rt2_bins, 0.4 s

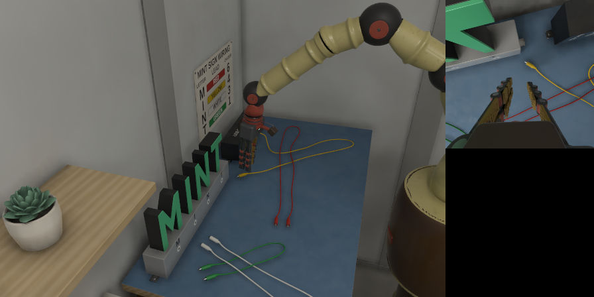R 692 -144 108, 10 -6 -99, -40 -92 1, 36. Base. Camera 571 1056 909, 15 -84 -52, -99 -15 -4

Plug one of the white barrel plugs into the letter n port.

0 146 205 126 128 127 116 186 128 128 128
